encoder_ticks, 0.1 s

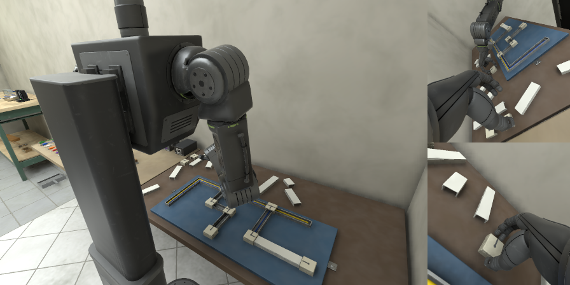R joints 9 5 -51 87 -20 -65 56, 423 23 10, 1 0 -100, 100 3 1, 41, tips 13 12 105, 20 68 106, 6 63 106, -8 33 55, -18 33 50. L joints 67 80 -104 104 122 -44 -87, 361 320 139, 0 -1 -100, -9 100 0, 50, tips 13 -8 105, 20 -71 105, 5 -70 105, -9 -34 56, -18 -33 50. Torso joints 875. Base. Camera -282 -465 580, 72 56 -42, 60 -80 -5
2148,2107,1465,3039,1819,1309,2683,41,13,12,105,20,68,106,6,63,106,-8,33,55,-18,33,50,2810,2958,868,3231,3437,1553,1053,50,13,-8,105,20,-71,105,5,-70,105,-9,-34,56,-18,-33,50,875,0,0,2048

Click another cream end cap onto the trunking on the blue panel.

2148,2107,1465,3040,1819,1309,2683,33,13,16,105,20,63,106,6,57,106,-8,33,55,-18,33,50,2810,2958,868,3231,3438,1553,1053,51,12,-8,104,20,-71,105,5,-71,105,-9,-34,55,-17,-33,50,875,0,0,2048
